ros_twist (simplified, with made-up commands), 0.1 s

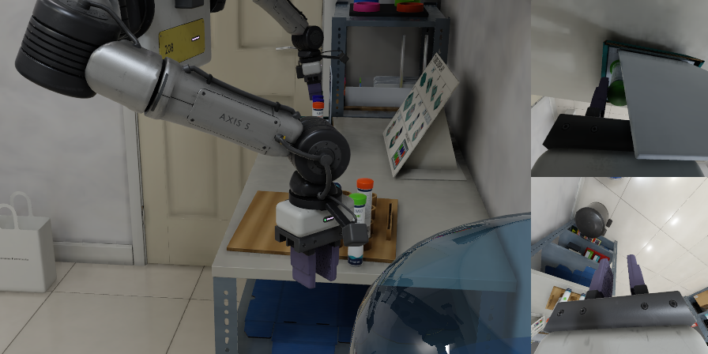R 480 -450 1072, 1 0 -100, -58 -81 0, 26. L 141 824 1006, 16 3 -99, 25 -97 1, 33. Base. Camera 706 -1318 1528, -30 89 -34, 95 32 0

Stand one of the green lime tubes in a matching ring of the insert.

right_twist: {linear: {x: 0.000, y: 0.000, z: 0.000}, angular: {x: 0.00, y: 0.00, z: 0.00}}
right_gripper: {position: 0.026}
left_twist: {linear: {x: -0.007, y: 0.002, z: -0.010}, angular: {x: 0.00, y: 0.00, z: 0.00}}
left_gripper: {position: 0.028}
cmd_vel: {linear: {x: 0.000, y: 0.000}, angular: {z: 0.00}}
